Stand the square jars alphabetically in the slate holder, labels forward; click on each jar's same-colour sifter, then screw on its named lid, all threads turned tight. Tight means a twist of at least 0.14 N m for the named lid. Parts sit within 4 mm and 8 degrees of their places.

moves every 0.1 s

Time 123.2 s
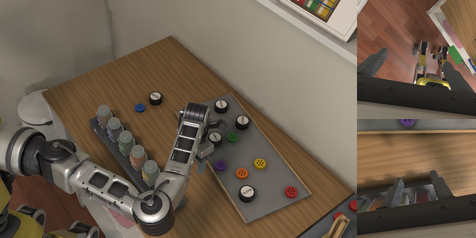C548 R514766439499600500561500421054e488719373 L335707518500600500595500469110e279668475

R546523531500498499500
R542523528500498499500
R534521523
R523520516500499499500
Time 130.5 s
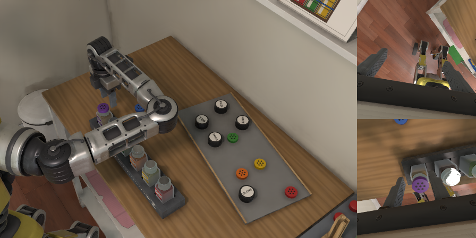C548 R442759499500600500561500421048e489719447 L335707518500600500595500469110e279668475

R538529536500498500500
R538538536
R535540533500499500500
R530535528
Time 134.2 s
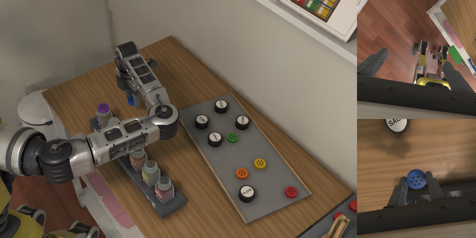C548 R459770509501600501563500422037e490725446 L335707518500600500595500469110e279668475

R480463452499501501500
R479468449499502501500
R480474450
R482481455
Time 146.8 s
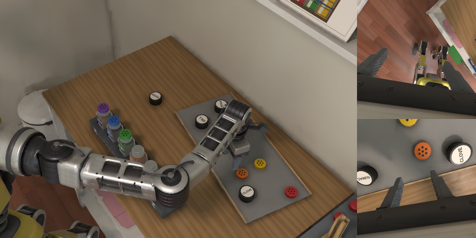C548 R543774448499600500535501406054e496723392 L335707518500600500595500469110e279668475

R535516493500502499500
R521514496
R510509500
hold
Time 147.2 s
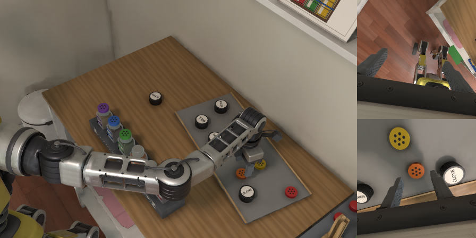C548 R551779446499600500534500406054e497725397 L335707518500600500595500469110e279668475

hold
hold
R500509500
R500518501
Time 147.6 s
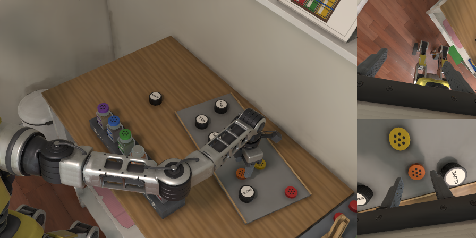C548 R551780446500600500534500406054e497725397 L335707518500600500595500469110e279667475

R500522501
R499520500
R500514500
R500507500500500500460
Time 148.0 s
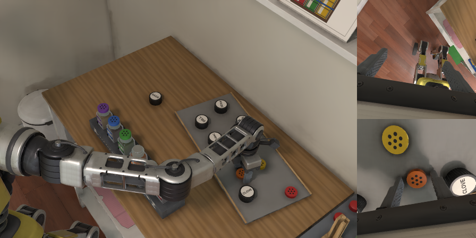C548 R551789446500600500534500406054e498726398 L335707518500600500595500469110e279667475

R500502500500500500460
R500500500500500500460
R500500500500500500490
R500500500500500500490
R500500500500500500490
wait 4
R491492501
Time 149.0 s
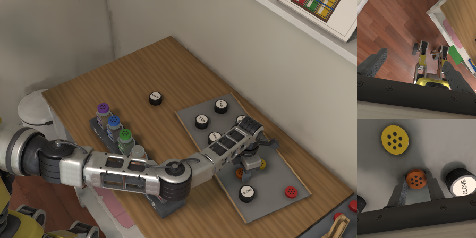C548 R551789446500600500534500406037e498726398 L335707518500600500595500469110e279667475

R480483502
R467476502
R456475503
R447475503
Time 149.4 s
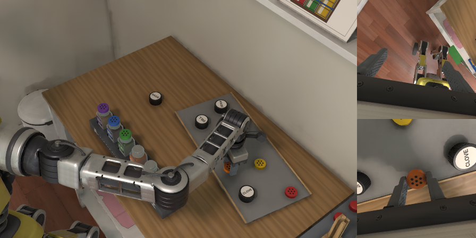C548 R538780447501600500534500406037e495722389 L335707518500600500595500469110e279667475

R442474504
R440475504
R439475504
R439475504e496500490
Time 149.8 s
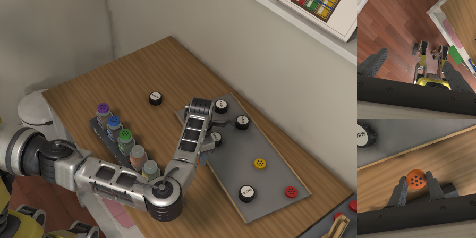C548 R513769449501600500534500406037e492719380 L335707518500600500595500469110e279667475

R438475504e498502495
R438476504e501502502
R439477504e505504509
R443481504e507504515
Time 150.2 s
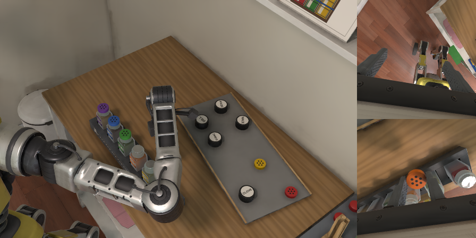C548 R487759450501600500533500406037e492720380 L335707518500600500595500469110e279668475

R449487504
R461497503
R473505503
R486506502
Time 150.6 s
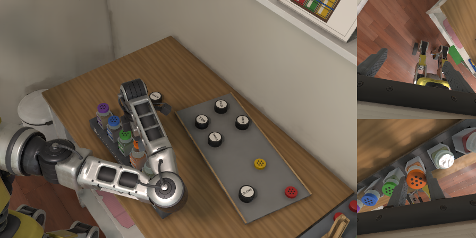C548 R470757451501600500533500406037e495721386 L335707518500600500595500469110e279667475

R495502501
hold
hold
R500506500
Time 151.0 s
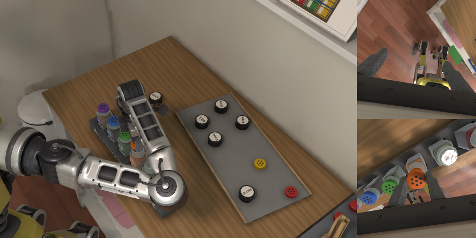C548 R469758452500600500533500406037e495721387 L335707518500600500595500469110e279667475

R500512500
R500514500
R500512500
R500512500
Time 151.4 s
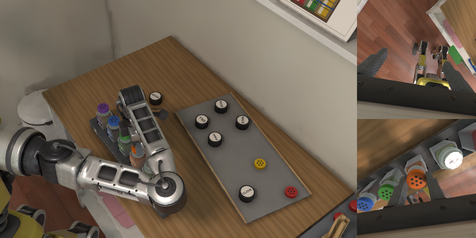C548 R469763451500600500533500406037e494721385 L335707518500600500595500469110e279667475

R500512500
R500509500
R500509500500500500500
R500506500
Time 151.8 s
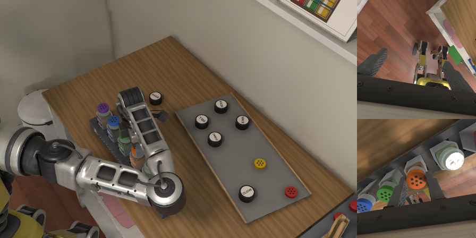C548 R469764451501600501534500406037e494721385 L335707518500600500595500469110e279667475

R500503500
hold
hold
hold
R500500500
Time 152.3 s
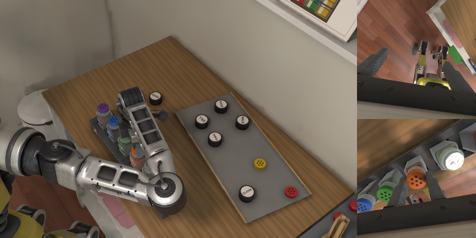C548 R469764451500600500534500406037e494721385 L335707518500600500595500469110e279667475

hold
hold
hold
R500500500500500500511
hold
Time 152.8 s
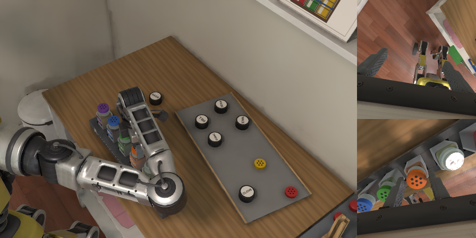C548 R469764451500600500534500406048e494721385 L335707518500600500595500469110e279667475

hold
hold
R502496500
R505487501
R514479501
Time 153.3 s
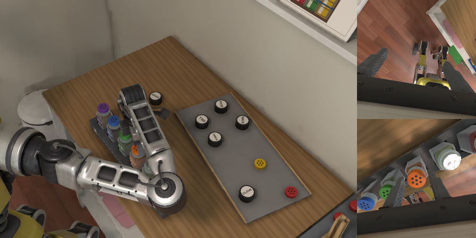C548 R470760452500600500534500406048e494721385 L335707518500600500595500469110e279667475

R531479502500501499500
R548486502500502499500
R559497502500503498500
R565508502501503498500
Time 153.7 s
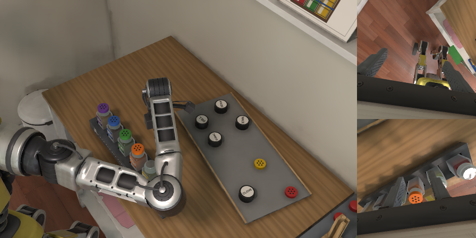C548 R491756452502600501530500405048e493720383 L335707518500600500595500469110e279667475

R566514503501504497500
R566517503501504496506
R566518503501504496500
R566518503501504496500
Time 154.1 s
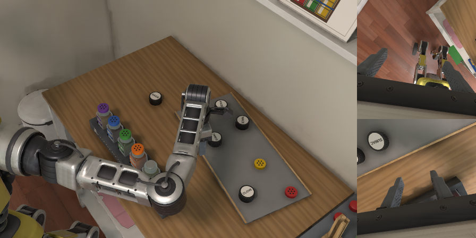C548 R519763454505600502525501403054e494720384 L335707518500600500595500469110e279667475

R566518503501504496500
R565518504500504496500
R565519504500503496500
R563519504501503497500
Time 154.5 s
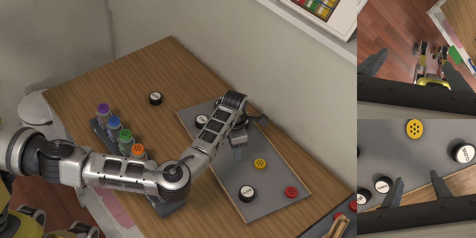C548 R547770455509600502519500402054e497724396 L335707518500600500595500469110e279667475

R556518503501503497500
R547516503500502497500e504504542
R536515503e500501539
R525512502e499502533
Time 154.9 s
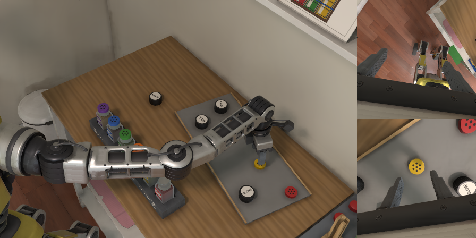C548 R565777456511599502517500401054e499726413 L335707518500600500595500469110e279668475

R513509501
hold
hold
hold
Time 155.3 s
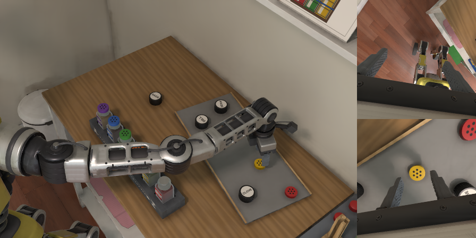C548 R567778456512599502517500401054e498727418 L335707518500600500595500469110e279667475

R500510501500501499500
R500519501
R500522500
R500520500
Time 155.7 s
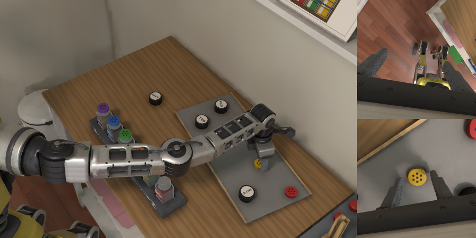C548 R567786456512599502516500401054e498729418 L335707518500600500595500469110e279667475

R500514500
R500507500500500500460
R500502500500500500460
R500500500500500500461
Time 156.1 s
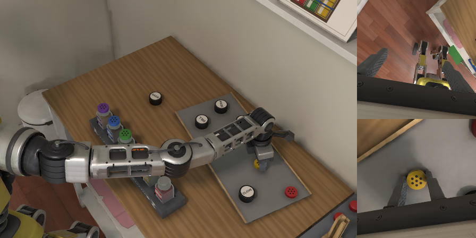C548 R567788456512599502516500401037e498731418 L335707518500600500595500469110e279667475

hold
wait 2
R491492498500502500500
R480483496500504500500
R469479493501508500500
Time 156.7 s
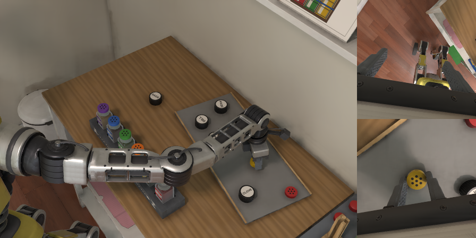C548 R562784455513599501512500401037e498729411 L335707518500600500595500469110e279668475

R461479491500511501500
R452479489500515501500
R443477487500520501500
R437475486500524501500
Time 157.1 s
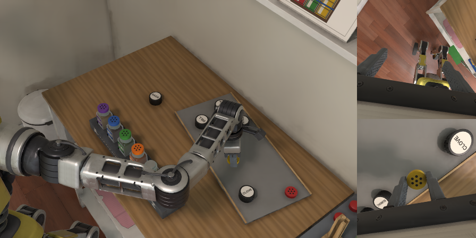C548 R540774450514599499487500401037e496723391 L335707518500600500595500469110e279667475

R435474486500527501500
R434475485500528501500
R434475485500529502500
R434475485500528502500e491497482
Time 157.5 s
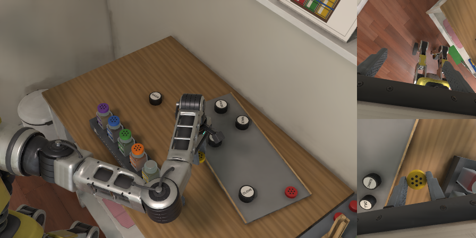C548 R513764444512599494449501414037e491717378 L335707518500600500595500469110e279667475

R434476486500527501500
R437479486500524501500
R441484487499520501500
R451492489499515501500
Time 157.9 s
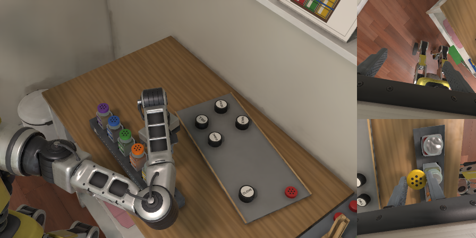C548 R487756438509599491425501434037e488717373 L335707518500600500595500469110e279667475

R465502492500509501500e496494495
R479506495500505501500
R491504498
hold
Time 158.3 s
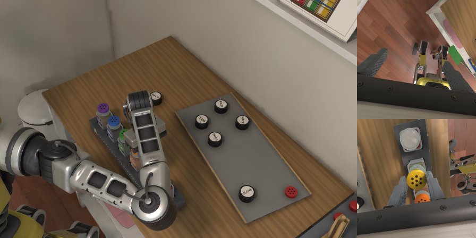C548 R479757437508599490421500439037e487715372 L335707518500600500595500469110e279668475

hold
hold
R500505500
R500511500
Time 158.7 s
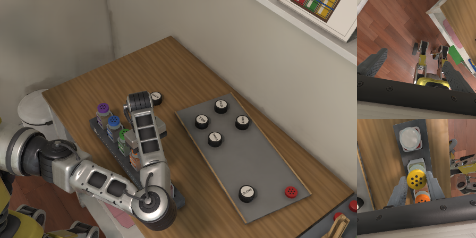C548 R479759437508599490421500439037e487715372 L335707518500600500595500469110e279668475

R500513500
R500512500
R500512500
R500512500
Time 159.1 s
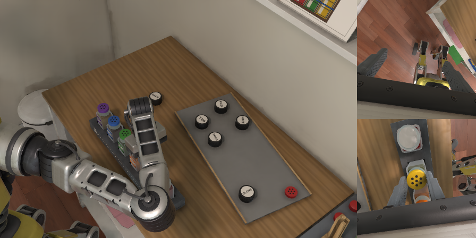C548 R479763437508599490421500439037e487715371 L335707518500600500595500469110e279668475

R500509500
hold
R500506501
R500503501
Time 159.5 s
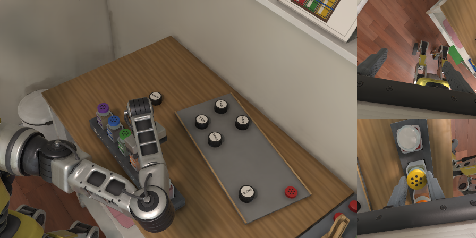C548 R480763436508599490421501439037e486714371 L335707518500600500595500469110e279668475

hold
hold
hold
R500500500
hold
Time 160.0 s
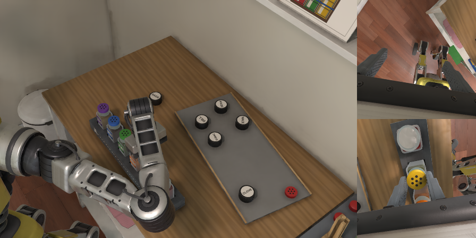C548 R480763436508599490421500439037e486714371 L335707518500600500595500469110e279668475

hold
hold
R500500500500500500511
hold
hold
